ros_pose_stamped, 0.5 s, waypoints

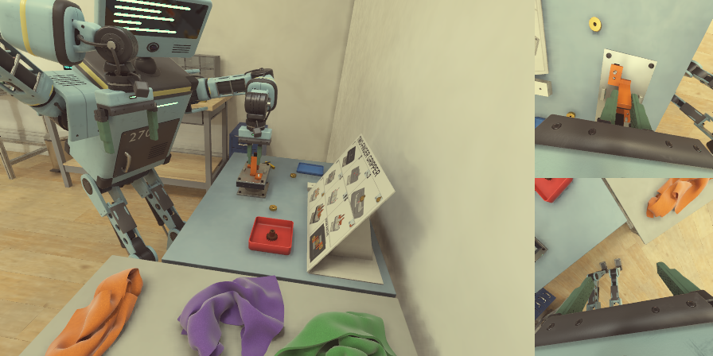R 407 -288 293, 0 0 -100, 0 -100 0, 110. L 503 117 132, 1 0 -100, -93 -38 -1, 21. Base. Camera 988 -684 531, -42 79 -45, 87 50 7
right_pose: {position: {x: 0.4070, y: -0.2879, z: 0.2933}, orientation: {x: -1.000, y: 0.000, z: -0.002, w: 0.000}}
right_gripper: {position: 0.1100}
left_pose: {position: {x: 0.5030, y: 0.1166, z: 0.1321}, orientation: {x: -0.830, y: 0.558, z: -0.005, w: 0.001}}
left_gripper: {position: 0.0211}
base: {forward: 0.0000, left: 0.0000, turn_left: 0.000}

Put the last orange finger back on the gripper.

right_pose: {position: {x: 0.4074, y: -0.2880, z: 0.2932}, orientation: {x: -1.000, y: 0.000, z: -0.001, w: 0.000}}
left_pose: {position: {x: 0.5030, y: 0.1168, z: 0.1302}, orientation: {x: -0.830, y: 0.558, z: -0.002, w: 0.000}}
left_gripper: {position: 0.0361}
base: {forward: 0.0001, left: 0.0000, turn_left: 0.000}
